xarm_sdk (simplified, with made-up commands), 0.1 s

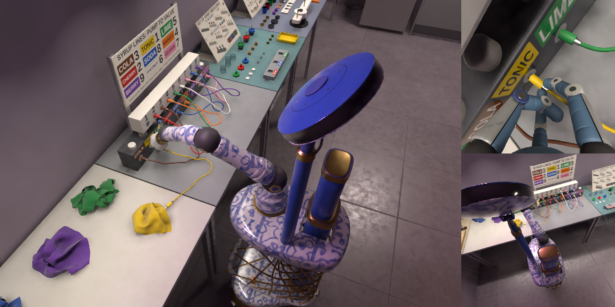R 709 -80 918, 56 -27 -78, -83 -14 -55, 24, tips 0 28 100, 10 13 147, -10 14 146. Base. Camera -134 858 2169, 28 -61 -74, -92 -40 -1
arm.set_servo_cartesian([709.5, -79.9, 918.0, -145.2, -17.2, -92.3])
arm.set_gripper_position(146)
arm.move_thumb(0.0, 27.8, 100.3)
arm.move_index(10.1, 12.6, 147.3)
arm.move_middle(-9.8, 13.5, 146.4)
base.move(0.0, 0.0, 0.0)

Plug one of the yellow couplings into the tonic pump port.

arm.set_servo_cartesian([723.6, -78.8, 920.3, -144.6, -17.3, -92.3])
arm.set_gripper_position(71)
arm.move_thumb(0.0, 27.9, 100.2)
arm.move_index(2.4, 4.7, 143.2)
arm.move_middle(-2.9, 5.1, 142.9)
base.move(-0.1, 0.0, 0.0)
